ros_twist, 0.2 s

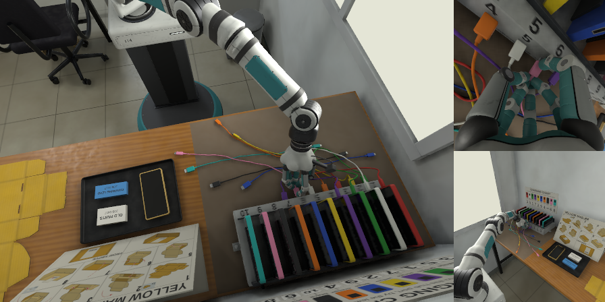R 785 423 847, 52 -9 -85, -26 -96 -6, 2, tips 0 -12 144, 38 -13 146, 7 4 145, -2 7 150, -3 -4 149. Base. Camera 937 183 1599, -38 6 -92, 20 98 -2

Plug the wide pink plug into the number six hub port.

twist: {linear: {x: 0.006, y: -0.002, z: -0.001}, angular: {x: -0.01, y: -0.29, z: 0.00}}
gripper: {position: 0.003}
thumb: {thumb_x: 0.000, thumb_y: 0.011, thumb_z: -0.006}
index: {index_x: -0.022, index_y: 0.008, index_z: -0.009}
middle: {middle_x: -0.008, middle_y: -0.011, middle_z: -0.011}
ring: {ring_x: 0.009, ring_y: -0.013, ring_z: -0.012}
little: {little_x: 0.021, little_y: 0.004, little_z: -0.016}
cmd_vel: {linear: {x: 0.000, y: 0.000}, angular: {z: 0.00}}
